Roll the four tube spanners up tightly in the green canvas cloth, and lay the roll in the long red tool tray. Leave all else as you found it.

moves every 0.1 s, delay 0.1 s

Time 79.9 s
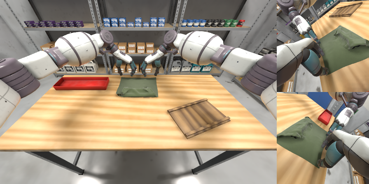C542 R522596406500600500400500500056t521520653i530596655m506596654e607543316 L478596407500600500400500500057t521481653i530403655m506404654e392546317 E500542

R500502500e501498499 L500501500
R499507500e501501498 L501507499
R498512499e501505498 L501512498
R497513498e500505500 L501513498
R497511499 L501510498
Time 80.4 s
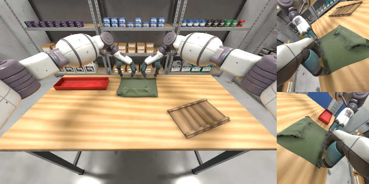C542 R522598406500600500400500500056t521520653i530596655m506596654e607544316 L478599406500600500400500501057t521481653i530403655m506404654e392548317 E500542

L501506499
R500502499
hold
R500500500
hold
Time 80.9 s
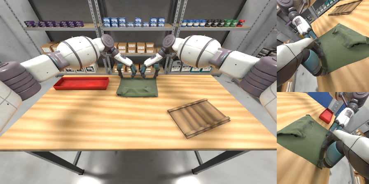C542 R521601405500600500400500500056t521520653i530596655m506596654e607545316 L478601406500600500400500500057t521481653i530403655m506404654e392549316 E500542

L500500500
hold
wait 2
R499501501 L500501500
R499503501 L500503500
R500505500 L500505500
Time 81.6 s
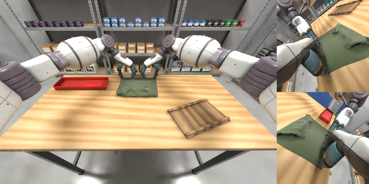C542 R521601406500600500400500500056t521520653i530596655m506596654e607545316 L478601406500600500400500500057t521481653i530403655m506404654e392549316 E500542

R500505500 L500505500
R500504500 L500505500
R500505500 L500505500
L500506500
L500507501
